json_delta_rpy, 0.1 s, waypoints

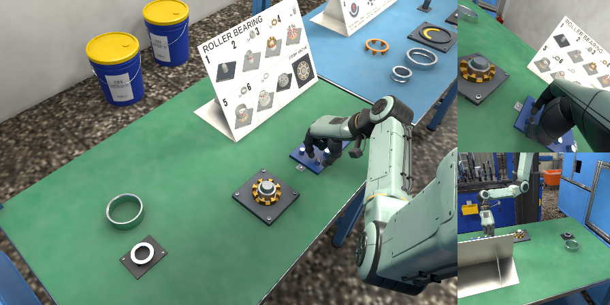R 448 -332 38, 0 0 -100, 100 9 1, 13, tips 19 34 149, 21 79 150, 8 53 89, -13 48 80. Camera 108 288 818, 50 -43 -76, -64 -77 1

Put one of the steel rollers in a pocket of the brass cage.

{"arm": {"position": {"x": 0.0, "y": -0.2, "z": -2.4}, "rotation": {"roll": -0.3, "pitch": 0.0, "yaw": -0.3}, "grip": 0.08, "thumb": {"thumb_x": 0.0, "thumb_y": 4.0, "thumb_z": 0.0}, "index": {"index_x": 0.0, "index_y": -3.0, "index_z": 0.0}, "middle": {"middle_x": -0.1, "middle_y": -0.7, "middle_z": 0.0}, "ring": {"ring_x": 0.0, "ring_y": 0.0, "ring_z": 0.1}}}
